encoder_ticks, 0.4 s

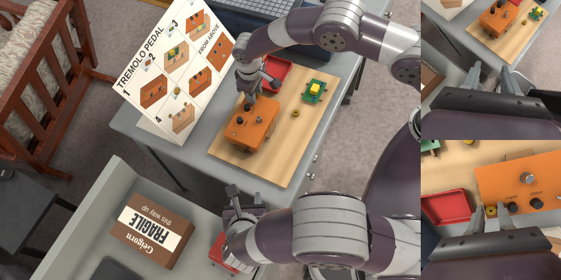R joints -3 41 22 69 0 48 3, 547 -162 833, 0 0 -100, 0 100 0, 30. L joints 23 8 25 123 72 45 33, 395 168 926, 34 -59 -73, -87 -49 -1, 44. Torso joints 631. Base. Camera 186 362 1827, 37 -29 -88, -86 -48 -19
2013,2517,2302,2830,2050,2590,2085,30,2311,2141,2334,3448,2871,2561,2423,44,631,0,0,2048

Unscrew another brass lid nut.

2012,2513,2305,2834,2050,2584,2709,30,2311,2141,2334,3448,2871,2561,2423,44,631,0,0,2048
